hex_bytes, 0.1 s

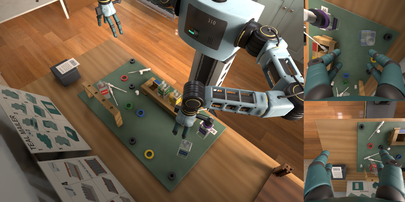R -211 584 853, 0 100 0, 70 0 -71, 112, tips 19 -66 131, 19 66 131, -19 66 131, -19 -66 131. L 131 689 346, 0 100 1, -44 1 -90, 62, tips 19 39 131, 19 -39 131, -19 -39 131, -19 38 131. Base. Camera 1659, 0 83 56, 100 -1 0

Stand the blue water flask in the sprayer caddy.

80080080080080080000080080080080080080080080080080080080084D85F8188068057DC728800800800800800800800800800800800800800800800
